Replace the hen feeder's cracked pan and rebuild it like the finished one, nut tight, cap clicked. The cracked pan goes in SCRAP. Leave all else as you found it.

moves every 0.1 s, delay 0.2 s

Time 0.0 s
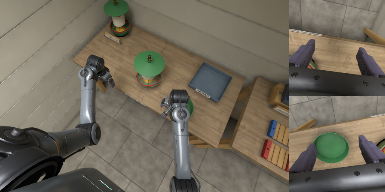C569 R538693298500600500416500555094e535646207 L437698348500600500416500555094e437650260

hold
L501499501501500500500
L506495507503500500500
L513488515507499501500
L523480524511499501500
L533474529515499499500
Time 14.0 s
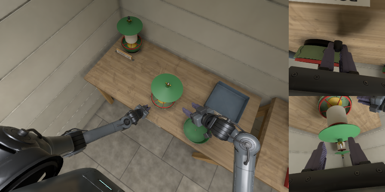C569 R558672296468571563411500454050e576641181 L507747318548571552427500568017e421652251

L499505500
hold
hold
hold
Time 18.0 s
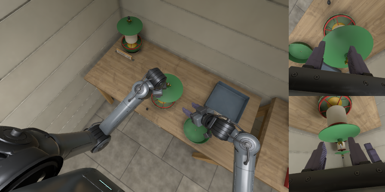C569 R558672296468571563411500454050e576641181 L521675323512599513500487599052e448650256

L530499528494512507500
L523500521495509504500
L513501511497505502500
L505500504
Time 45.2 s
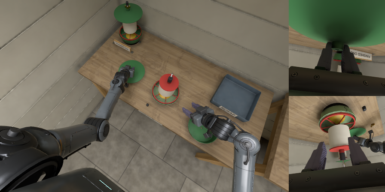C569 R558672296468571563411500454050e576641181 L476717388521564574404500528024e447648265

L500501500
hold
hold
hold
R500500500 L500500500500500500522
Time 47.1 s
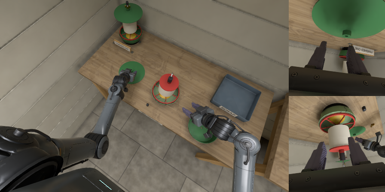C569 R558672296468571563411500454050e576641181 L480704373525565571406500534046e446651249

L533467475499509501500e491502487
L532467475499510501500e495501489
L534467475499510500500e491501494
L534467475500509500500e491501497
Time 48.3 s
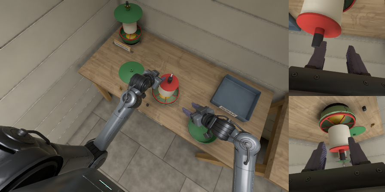C569 R558672296468571563411500454050e576641181 L524663338552567553428500569046e445651238

L511499491500503500500
hold
hold
hold
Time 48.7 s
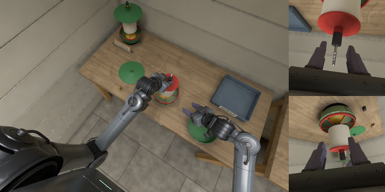C569 R558672296468571563411500454050e576641181 L532661332555567550433499574046e445651240

L506506506
L511512511
L512513512
L511511510
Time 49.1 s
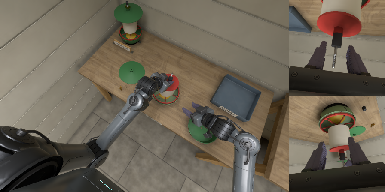C569 R558672296468571563411500454050e576641181 L534663334555567550433499574046e446651240

L509509508
L508508506
L504505504
hold
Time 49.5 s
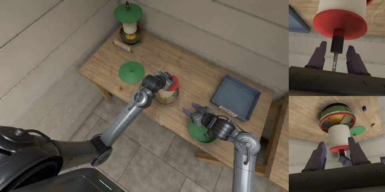C569 R558672296468571563411500454050e576641181 L538667338555567550433500574046e450650243

hold
L500500499
L500500500500500499460
L500500500500500499460
L500500500500500500460
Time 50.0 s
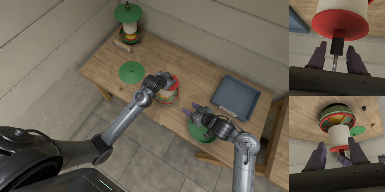C569 R558672296468571563411500454050e576641181 L539668339555567550433500574046e451650244

hold
hold
L500500500500500500461
hold
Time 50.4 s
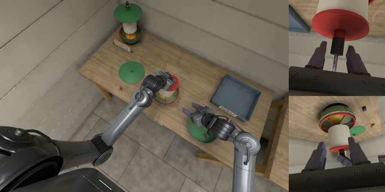C569 R558672296468571563411500454050e576641181 L539668339555566550433500574039e451650244

hold
hold
Le494501506
Le486502514
Le482502518
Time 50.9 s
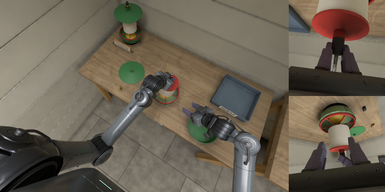C569 R558672296468571563411500454050e576641181 L539668339555566550433500574024e451650244

Le482502519
L500493500e484500520
L500479500e493499516
L500465500e504498510
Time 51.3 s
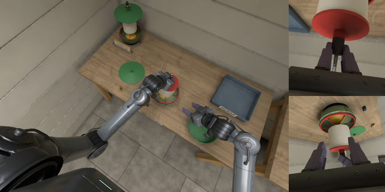C569 R558672296468571563411500454050e576641181 L539668339555566550433500574024e444651251

L501456500
L500451500
L499450501
L491465496
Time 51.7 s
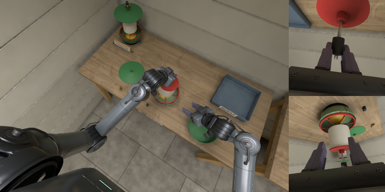C569 R558672296468571563411500454050e576641181 L539655339555566550433500574024e444650256

L477492488
L464519483499499500500
L461533484
L465540491500499500500
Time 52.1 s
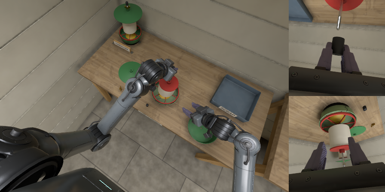C569 R558671296468571563411500454050e576641181 L534641336555567550433500574024e446650255

L471544500
L476547510500498500500
L482548519
L486547525e494501507
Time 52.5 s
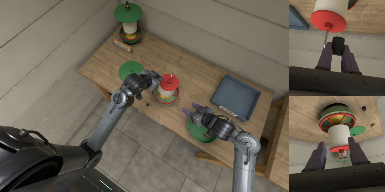C569 R558672296468571563411500454050e576641181 L519657333555567551432500573024e439652236

L488547526e494501514
L488547527500499501500e495501516
L489547526
L489547527500499500500
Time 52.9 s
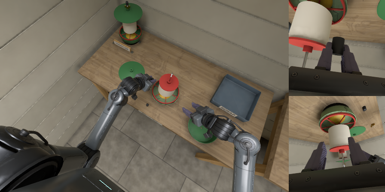C569 R558672296468571563411500454050e576641181 L512678343554567551431501572024e437652237

L488547527
L489546525501499500500
L490545522
L493542515500499500500
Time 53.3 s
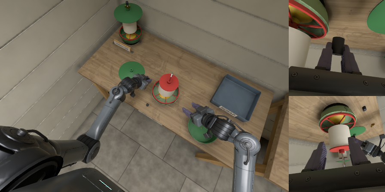C569 R558672296468571563411500454050e576641181 L507699354553567552430501571024e436652247

L497536507
L499527502
L500518500
L500510500
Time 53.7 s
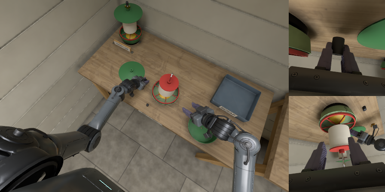C569 R558672296468571563411500454050e576641181 L504718361553566553429500570024e437651257

hold
hold
hold
hold
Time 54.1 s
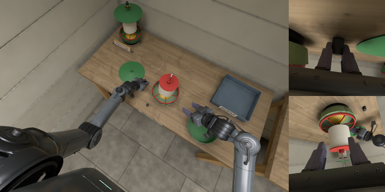C569 R558672296468571563411500454050e576641181 L504723361553566553429500570024e438650259

hold
L500501499
hold
hold
L500501499500500500522
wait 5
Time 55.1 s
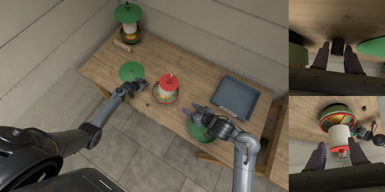C569 R558672296468571563411500454050e576641181 L504723361553567553429500570042e438651259

L497495497
L490487489
L487479481
L490471477
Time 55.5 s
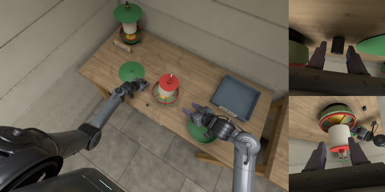C569 R558672296468571563411500454050e576641181 L503722360553566553429500570046e437651257

L499463477e495502468
L510457478500501500500e501501472
L518455479
L519455479500501500500
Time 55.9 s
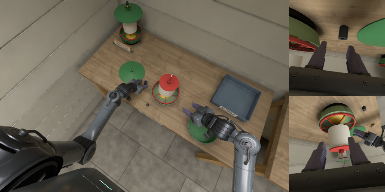C569 R558672296468571563411500454050e576641181 L501708350553567553429500570046e432653244

L518455478500502500500
L518455478
L520455479500501500500
L523457480500501500500
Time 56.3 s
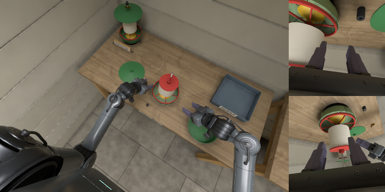C569 R558672296468571563411500454050e576641181 L508687340554567552431500572046e433652235

L530463484500502500500
L539473491
L539483497500501500500
L532492500
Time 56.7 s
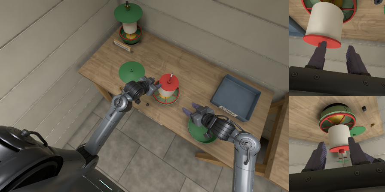C569 R558672296468571563411500454050e576641181 L520670332554567551432500573046e436652233

L520498501
L508500500
hold
hold
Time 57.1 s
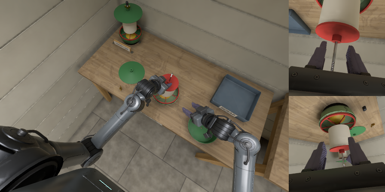C569 R558672296468571563411500454050e576641181 L532667332555567550433500574046e439652242

L500500500
L501501501
L506506505
L511511510
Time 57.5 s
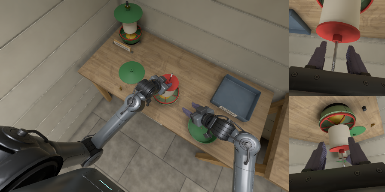C569 R558672296468571563411500454050e576641181 L532667332555567550433500574046e440652242

L513512512
L511511510
L509510508
L507509507
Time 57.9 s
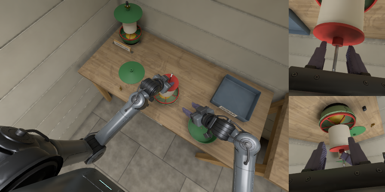C569 R558672296468571563411500454050e576641181 L536671336555567550433500574046e443652245

L504505504
hold
hold
L500500500500501500460
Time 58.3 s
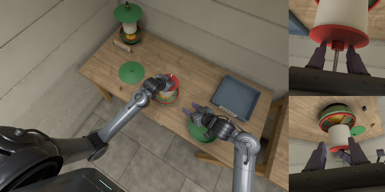C569 R558672296468571563411500454050e576641181 L539674339555567550433500574046e445651247

L500500500500501500460
L500500500500500500460
hold
L500500500500500500470
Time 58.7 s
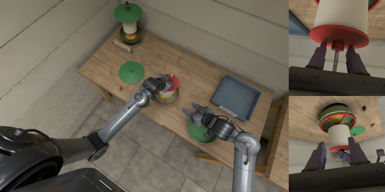C569 R558672296468571563411500454050e576641181 L539674338555567550433500574038e445651247

hold
L500498500
L500486500
L500471501
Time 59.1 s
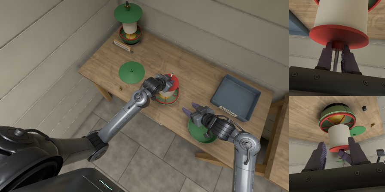C569 R558672296468571563411500454050e576641181 L539674338555567550433500574024e445651247

L500459501
L501453500
L501450500
L499451501
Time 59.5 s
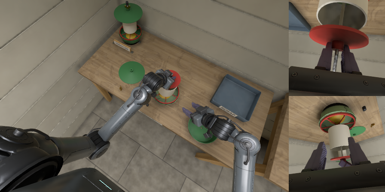C569 R558672296468571563411500454050e576641181 L539660339555567550433500574024e447651249

L493453505499499500500
L484460510499498500500
L470481517500496500500
L459503520500495500500
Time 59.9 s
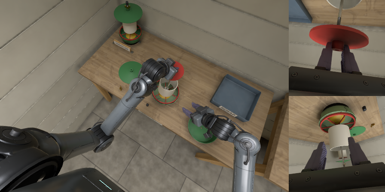C569 R558672296468571563411500454050e576641181 L537639340555567550432500574024e451649256

L457524515500494500500
L463538508500494500500
L469547501500494501500
L475550496500494500500e480505469
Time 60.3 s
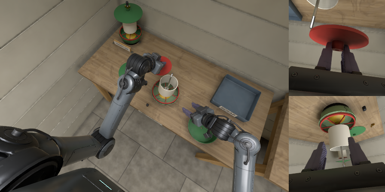C569 R558672296468571563411500454050e576641181 L520643347551567554427501568024e453649250

L478551494500495500500e483503469
L480551493500495500500e484501472
L479551493500495500500e484501476
L478551493501495500500e486500478
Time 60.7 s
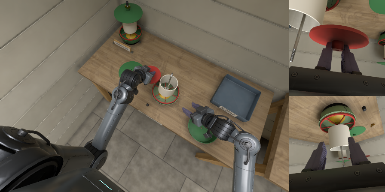C569 R558672296468571563411500454050e576641181 L509665346546567557422501562024e445651237

L478551493500495500500e488499481
L479551493500495500500
L479550493500495500500
L479551493500495500500
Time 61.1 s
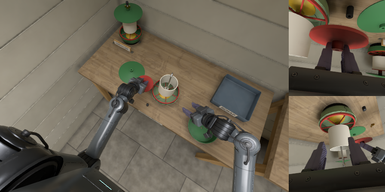C569 R558672296468571563411500454050e576641181 L500688343542567561417501556024e439651228

L481550494500495500500
L485547495500496500500
L491539497
L496531499500499500500
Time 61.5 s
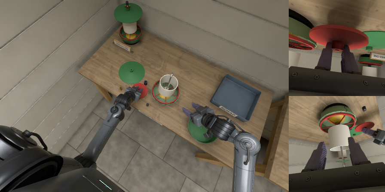C569 R558672296468571563411500454050e576641181 L491710340537567564413501550024e435651224

L499522500
L500514500
L500506500
hold
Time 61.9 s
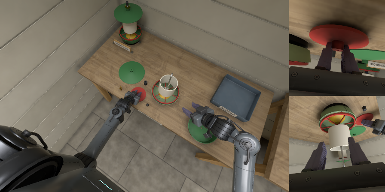C569 R558672296468571563411500454050e576641181 L490723339536567565413501548024e435651227

L500501499500500500500
hold
L500501499500500500518
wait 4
L501500500
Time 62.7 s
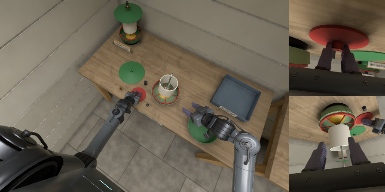C569 R558672296468571563411500454050e576641181 L490723339536567565413500549024e435652228

L500498500
L496492492
L492484484
L495475482499501501500
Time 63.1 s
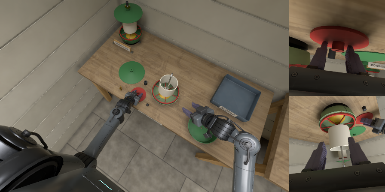C569 R558672296468571563411500454050e576641181 L490723339536567565413500549042e435652227

L503466487499503501500
L515461498499505501500
L524459507498507501500e509501506
L528458511498507501500
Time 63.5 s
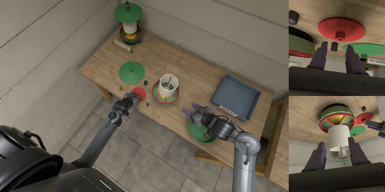C569 R558672296468571563411500454050e576641181 L488713333537568564414500550042e432650219

L528458511498507502500
L528458510498507502500
L528458510498507501500
L530461511498508501500
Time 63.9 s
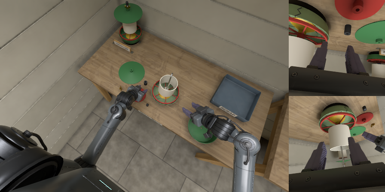C569 R558672296468571563411500454050e576641181 L499695336542570557419500559042e436651223

L533464512499508501500
L536471514499507501500
L537480514498507501500
L532489511498506501500
